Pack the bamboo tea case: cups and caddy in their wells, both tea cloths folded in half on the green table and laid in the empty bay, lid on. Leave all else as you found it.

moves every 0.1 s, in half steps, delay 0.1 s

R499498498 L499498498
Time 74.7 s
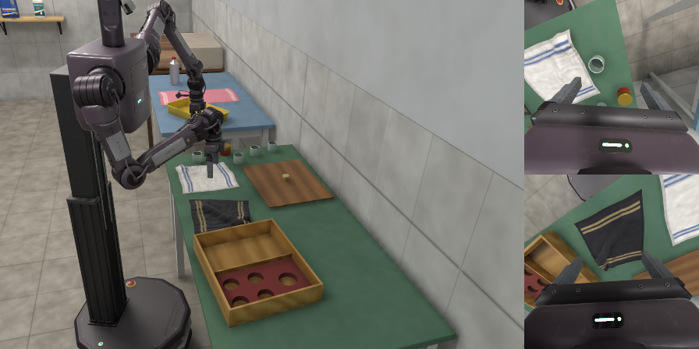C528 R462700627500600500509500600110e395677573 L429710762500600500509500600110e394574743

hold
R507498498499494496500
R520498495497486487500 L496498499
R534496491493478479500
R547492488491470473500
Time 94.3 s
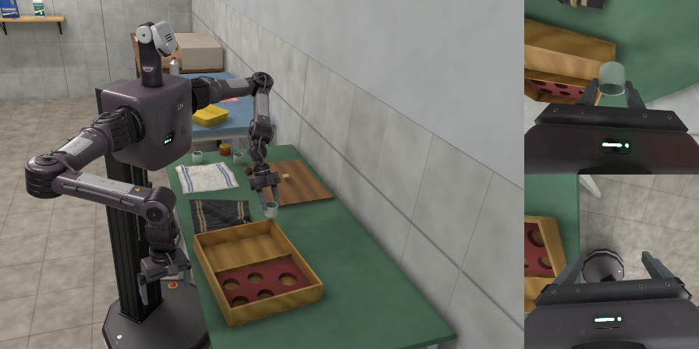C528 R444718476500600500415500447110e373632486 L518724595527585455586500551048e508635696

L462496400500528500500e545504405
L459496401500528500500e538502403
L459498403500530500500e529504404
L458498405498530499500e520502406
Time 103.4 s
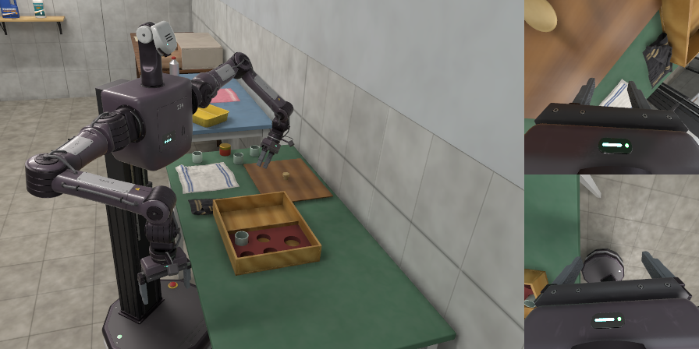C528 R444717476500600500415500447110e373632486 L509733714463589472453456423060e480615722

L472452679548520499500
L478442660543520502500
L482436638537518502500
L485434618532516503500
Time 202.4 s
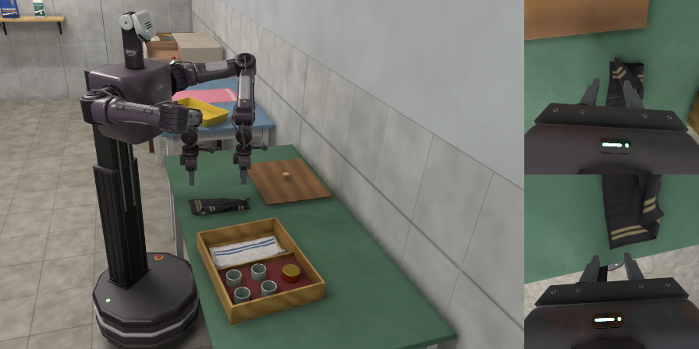C528 R436731655500600500512500401045e432632589 L491731662500600500509500400044e487622725

R496510499 L499516502500542500500e503518497
R496514499 L499522502500554500500e504522495
R498516499 L499524502500558500500e504524501
R498516499 L499524502500560500500e504530501
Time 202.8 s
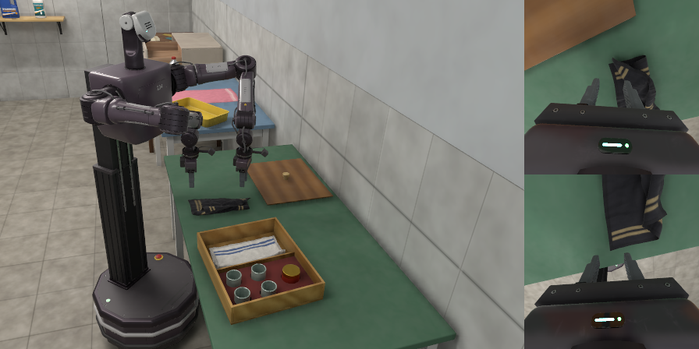C528 R436734655500600500512500401045e433633589 L491735663500600500472500404044e488626725

R496516499 L499526502500562500500e503536505
R498516499 L499528502500562500500
R498518499 L499532502500562500500e503522497
R498520499 L499536502499560498500e503528497
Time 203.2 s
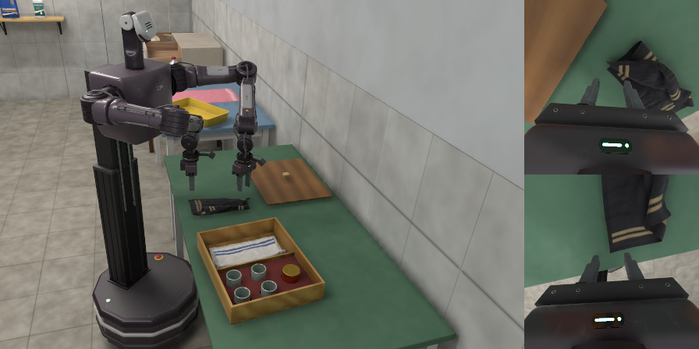C528 R436738655500600500512500401045e433636590 L492742663499600500431500428044e488632725

R496520499 L498548501499546498500
R498518499 L498552501500530500500
R499510498 L498540501500516500500
L498524499500506500460e500522492
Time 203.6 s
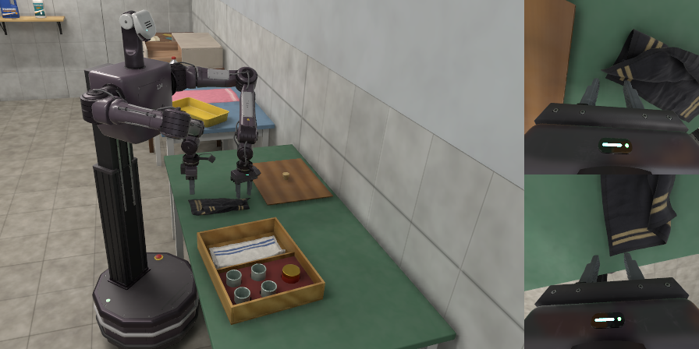C528 R436741655500600500512500401045e433638590 L492753664500600500415500447044e488637722

L496512499500500500460e499518496
L496504499500500500460
hold
hold
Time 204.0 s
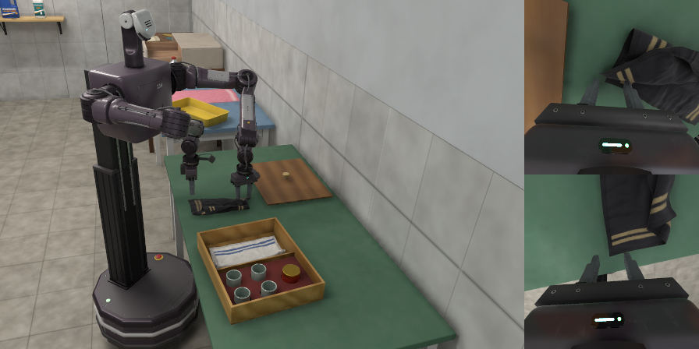C528 R436741655500600500512500401045e433637590 L491754663499600500414499448033e488639722

L501502502501498498467
hold
hold
R498500501
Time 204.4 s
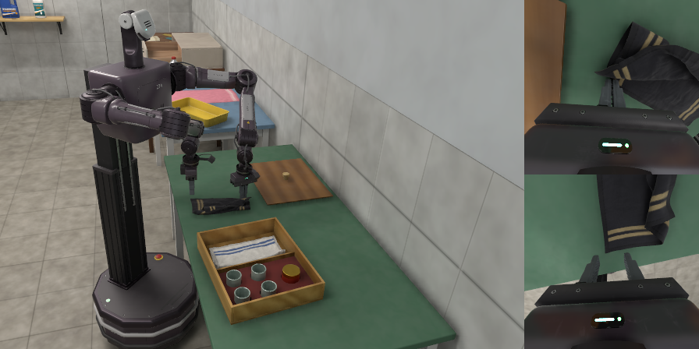C528 R436741655500600500512500401045e433638590 L491754663499600499415499448002e488639722

hold
hold
hold
R503518505500502500500
R507538510500504500500
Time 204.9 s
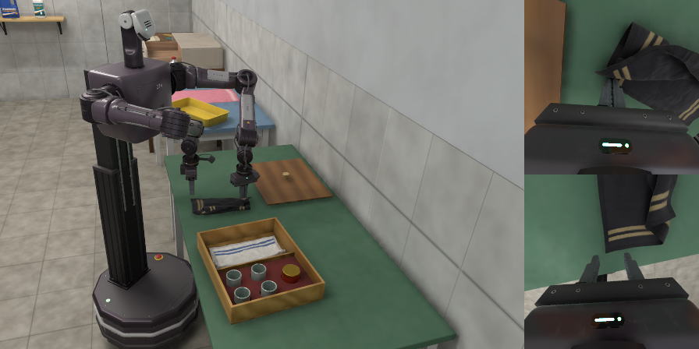C528 R436742655500600500512500401045e433638591 L491754663499600499415499448002e488639722

R506546510
R501544504
R499534502
R498522499501500498460
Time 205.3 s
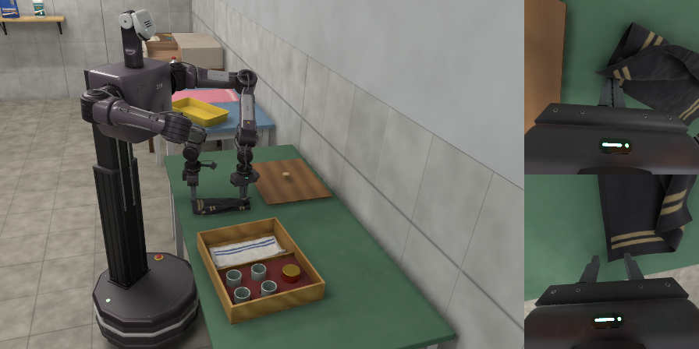C528 R437752657500600500511500401045e433645595 L491754663499600499415499448002e488639722

R499512498501500498460
R498506499500500500460
hold
R498502506502500501469
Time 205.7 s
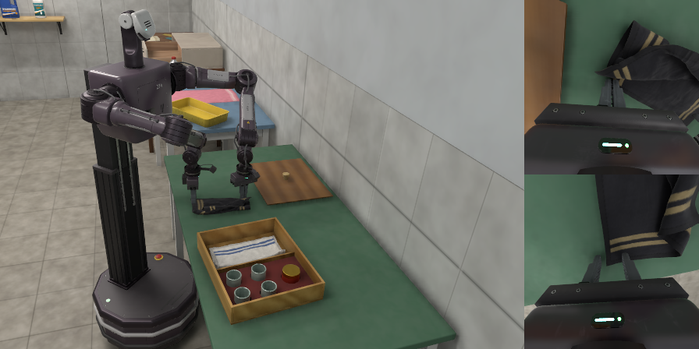C528 R437754656500600499511499401023e433645595 L491754663499600499415499448002e488639722

hold
hold
hold
hold
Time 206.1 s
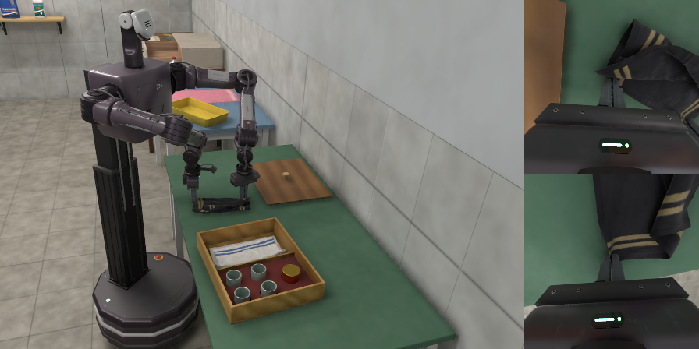C528 R437754656500600499511499401002e433645595 L491754663499600499415499448002e488639722

hold
hold
R497480503 L499480502
R498458501 L500458500
R499440496 L499436496
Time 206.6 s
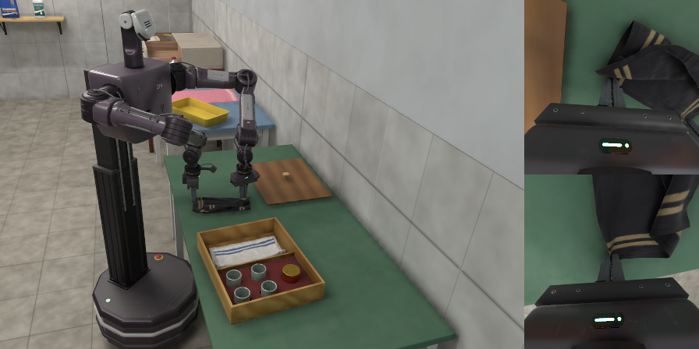C528 R438751657500600500511500401002e433643594 L492751663500600499415500448002e488637724

R498428493 L495426495
R496422491 L496418493
R498418491 L496416493
R500418494 L498416493
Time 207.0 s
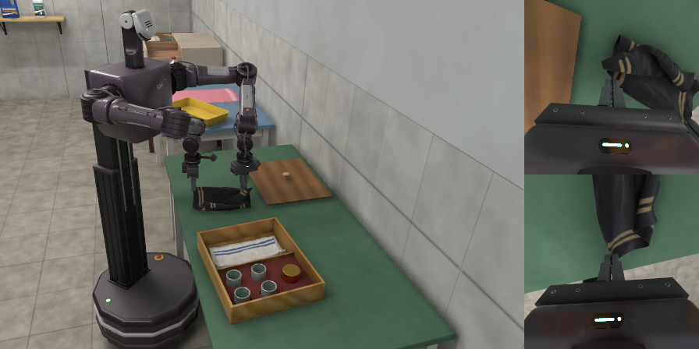C528 R438735655500600500511500401002e433633589 L491735662500600499415500448002e487629728

R500418494500500500500e491436489 L499416496
R499418496e487412496 L501416498e492458506
R500416500500498500500e481406501 L501414502502498501500e490444506
R501416504502496501500e480424498 L500412508502496501500e485440510
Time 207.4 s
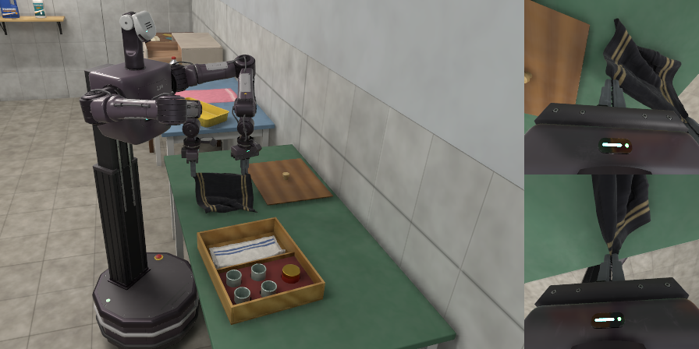C528 R438717654500600500511500401002e430616588 L492716662500600500415500447002e485619730

R501418504500494500500e478440496 L500414515500494500500e479442517
R505416505500494500500e474432503 L503414518500494500500e474442518
R506416508500494500500e472434505 L503414518500496500500e470438517
R504416509500494500500e470440504 L503414519500494500500e467438514
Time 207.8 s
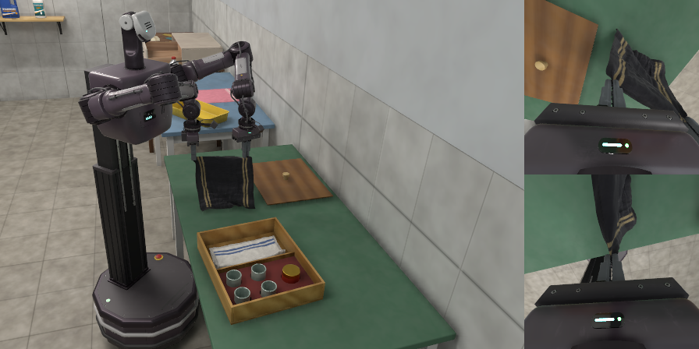C528 R439701655501600500514500401002e426605588 L493700664500600500417500444002e481609734

R502420509499496502500e464438509 L501418519502494501500e468446512
R502436507499496502500e469450508 L501434513502496501500e477464508
R501456504500496500500 L500456508e482474503
R500476500 L501476504500498500500e488478499
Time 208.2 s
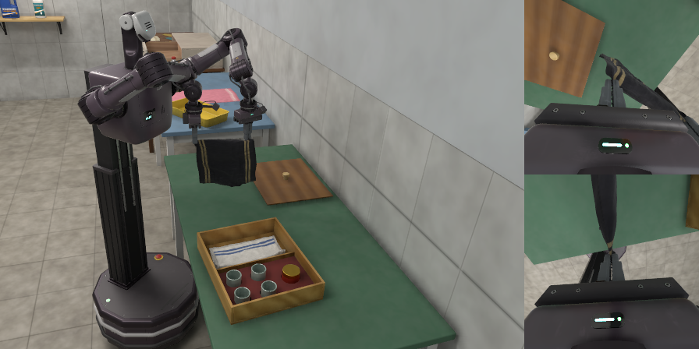C528 R440683658500600500518500402002e418591590 L494681669500600500419500441002e473597739

R501488498 L500488500e492484498
hold
hold
L496498501
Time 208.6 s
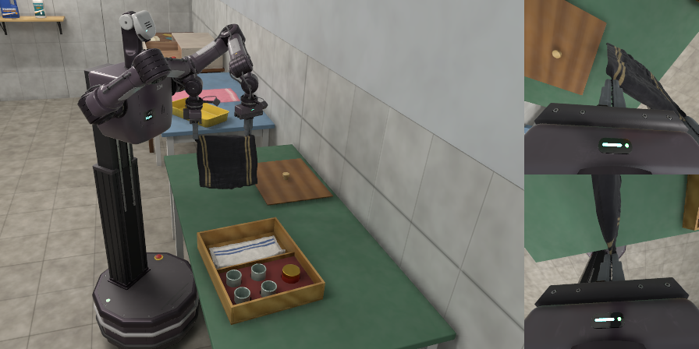C528 R441681657500600500519500402002e417590590 L494679669499600500419499441002e472594739

hold
hold
hold
hold
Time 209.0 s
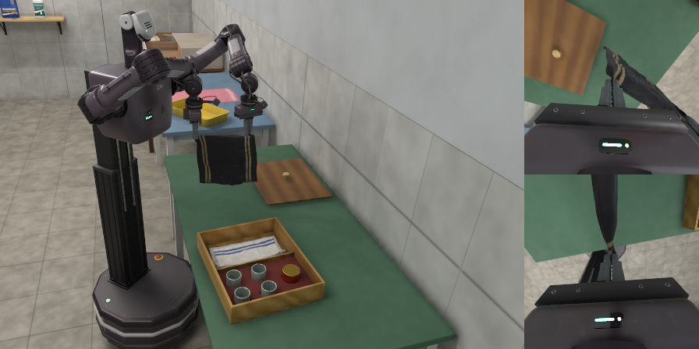C528 R441681658500600500519500402002e417590590 L494679669500600500419499441002e472594739

hold
hold
hold
hold
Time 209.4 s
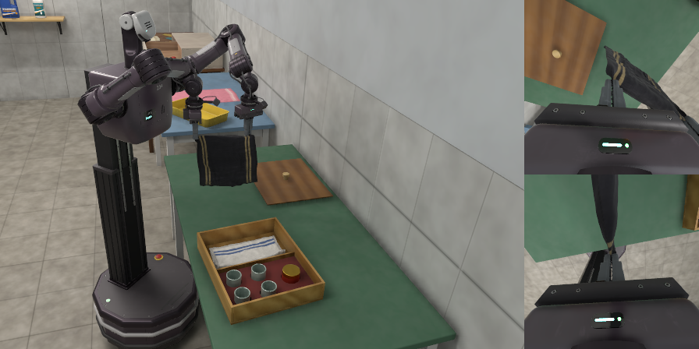C528 R441681658500600500519500402002e417590590 L494679669500600500419499441002e472595739

hold
hold
hold
hold
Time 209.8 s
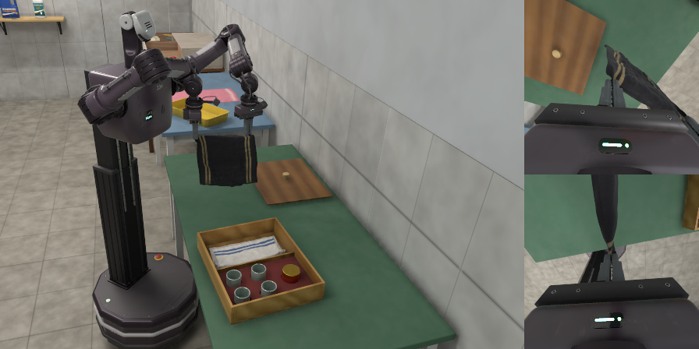C528 R441681658500600500519500402002e417590590 L494679669500600500419499441002e472595739

hold
hold
hold
hold
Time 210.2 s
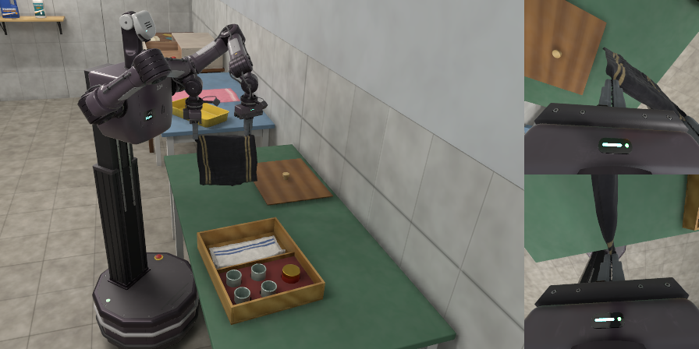C528 R441681658500600500519500402002e417590590 L494679669500600500419499441002e472595739

hold
hold
hold
hold
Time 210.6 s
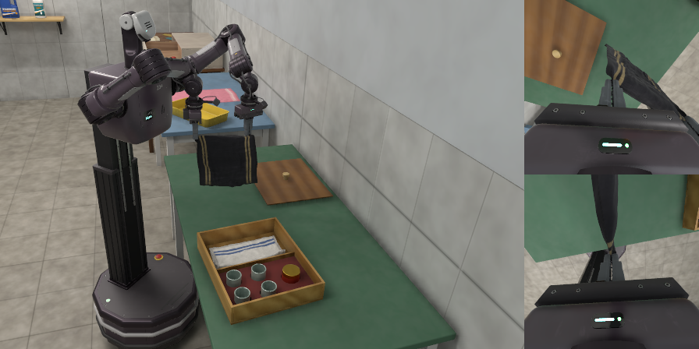C528 R441681658500600500519500402002e417590590 L494679669500600500419499441002e472595739

hold
hold
hold
hold
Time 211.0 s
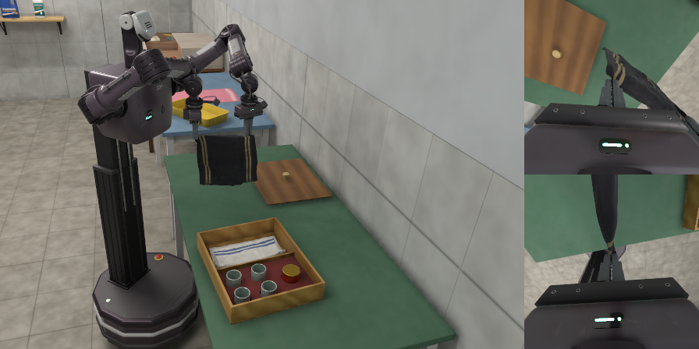C528 R441681658500600500519500402002e417590590 L494679669500600500419499441002e472595739

hold
hold
hold
hold
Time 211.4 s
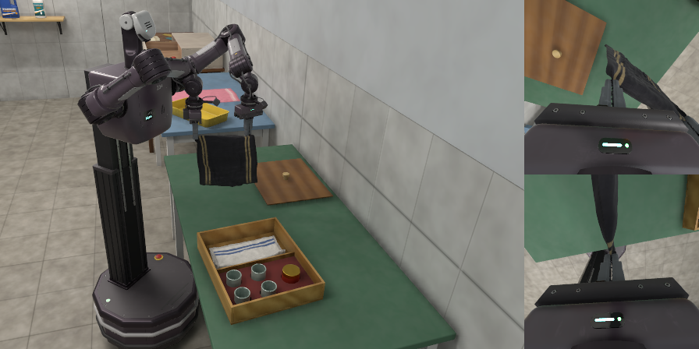C528 R441681658500600500519500402002e417590590 L494679669500600500419499441002e472595739

hold
hold
hold
hold
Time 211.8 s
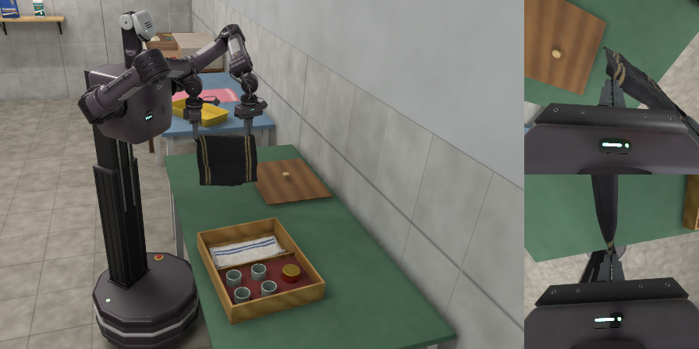C528 R441681658500600500519500402002e417590590 L494679669500600500419499441002e472595739

hold
hold
hold
hold
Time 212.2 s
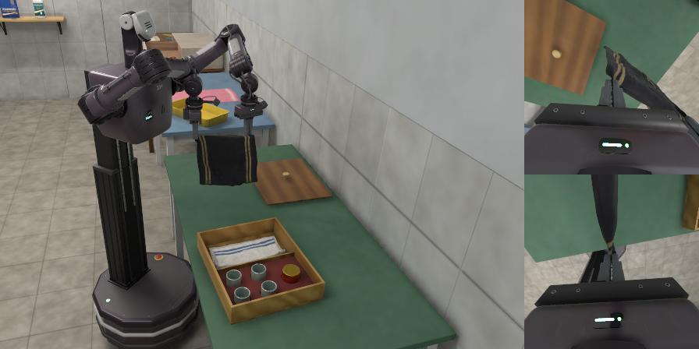C528 R441681658500600500519500402002e417590590 L494679669500600500419499441002e472595739

hold
hold
hold
hold
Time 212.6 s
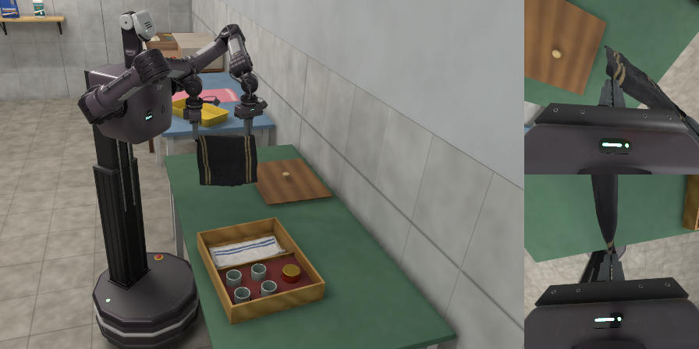C528 R441681658500600500519500402002e417590590 L494679669500600500419499441002e472595739

R499518487 L500518485
R501540473 L504540472501498498500
R505554462502498501500 L506554462
R508558457 L509558455
